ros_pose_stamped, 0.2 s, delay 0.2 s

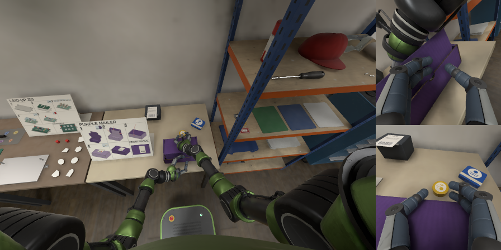R 621 -20 88, 88 3 -48, 11 -98 14, 40, tips 0 -29 145, 12 28 146, -12 28 146. L 438 -20 94, 72 -66 -24, -68 -56 -48, 23, tips 0 21 145, 12 -20 146, -12 -19 147. Base. Head -6 56. Camera 103 -7 991, 56 -6 -83, -10 -99 0
right_pose: {position: {x: 0.6210, y: -0.0201, z: 0.0876}, orientation: {x: 0.855, y: 0.082, z: 0.511, w: 0.031}}
right_gripper: {position: 0.0396}
right_thumb: {thumb_x: 0.0000, thumb_y: -0.0286, thumb_z: 0.1453}
right_index: {index_x: 0.0115, index_y: 0.0280, index_z: 0.1462}
right_middle: {middle_x: -0.0115, middle_y: 0.0282, middle_z: 0.1463}
left_pose: {position: {x: 0.4377, y: -0.0198, z: 0.0936}, orientation: {x: 0.636, y: -0.466, z: 0.611, w: 0.068}}
left_gripper: {position: 0.0230}
left_thumb: {thumb_x: 0.0000, thumb_y: 0.0209, thumb_z: 0.1453}
left_index: {index_x: 0.0115, index_y: -0.0196, index_z: 0.1461}
left_middle: {middle_x: -0.0115, middle_y: -0.0188, middle_z: 0.1465}
base: {forward: 0.0000, left: 0.0000, turn_left: 0.000}
head: {pan: -0.104, tilt: 0.976}

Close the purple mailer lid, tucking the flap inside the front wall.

right_pose: {position: {x: 0.6034, y: -0.0288, z: 0.0886}, orientation: {x: 0.786, y: 0.087, z: 0.611, w: 0.027}}
right_gripper: {position: 0.0401}
right_thumb: {thumb_x: 0.0000, thumb_y: -0.0290, thumb_z: 0.1452}
right_index: {index_x: 0.0115, index_y: 0.0282, index_z: 0.1463}
right_middle: {middle_x: -0.0115, middle_y: 0.0280, middle_z: 0.1463}
left_pose: {position: {x: 0.3859, y: -0.0007, z: 0.0961}, orientation: {x: 0.636, y: -0.466, z: 0.611, w: 0.068}}
left_gripper: {position: 0.0254}
left_thumb: {thumb_x: 0.0000, thumb_y: 0.0205, thumb_z: 0.1454}
left_index: {index_x: 0.0115, index_y: -0.0192, index_z: 0.1462}
left_middle: {middle_x: -0.0115, middle_y: -0.0226, middle_z: 0.1469}
base: {forward: -0.0001, left: 0.0000, turn_left: 0.000}
